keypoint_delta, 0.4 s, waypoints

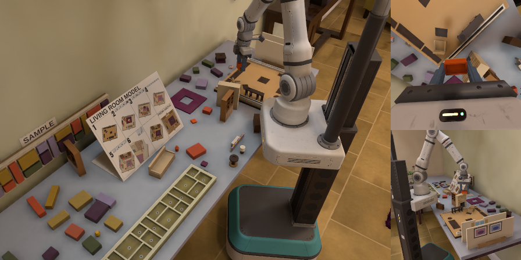R 243 924 1481, 0 100 -1, 26 -1 -96, 47. Base. Camera 1102, 1 68 73, 100 -1 0

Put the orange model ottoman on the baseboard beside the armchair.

R545579562511500498490501503
